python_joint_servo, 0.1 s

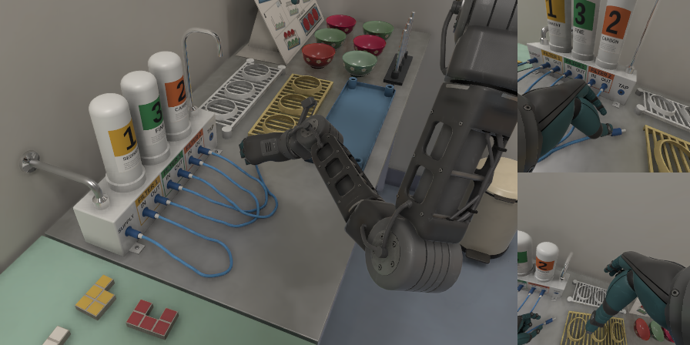R joints 78 25 -68 123 46 -116 94, 461 -32 406, 8 5 -100, 96 -26 7, 96, tips 15 -12 123, 21 106 124, 4 106 125, -13 107 122. L joints 1 33 -50 112 -27 -52 123, 455 73 65, 42 -58 -70, -81 -58 0, 11, tips 15 -28 125, 15 -65 126, 7 -44 75, -10 -41 66. Torso joints 450. Base. Camera 94 859 737, 31 -69 -65, -91 -41 0
right.servo_j([1.362, 0.439, -1.182, 2.143, 0.796, -2.016, 1.641])
right.gripper.move(0.096)
right.move_thumb(0.015, -0.012, 0.123)
right.move_index(0.021, 0.106, 0.124)
right.move_middle(0.004, 0.106, 0.125)
right.move_ring(-0.013, 0.107, 0.122)
left.servo_j([0.013, 0.576, -0.866, 1.963, -0.471, -0.913, 2.150])
left.gripper.move(0.011)
left.move_thumb(0.015, -0.028, 0.125)
left.move_index(0.015, -0.065, 0.126)
left.move_middle(0.007, -0.044, 0.075)
left.move_ring(-0.010, -0.041, 0.066)
torso.move(0.450)
base.move(0.000, 0.000, 0.000)

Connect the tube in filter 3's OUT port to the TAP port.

left.servo_j([0.033, 0.518, -0.880, 1.870, -0.500, -0.866, 2.155])
left.gripper.move(0.010)
left.move_thumb(0.015, -0.029, 0.124)
left.move_middle(0.006, -0.044, 0.075)
left.move_ring(-0.010, -0.041, 0.065)
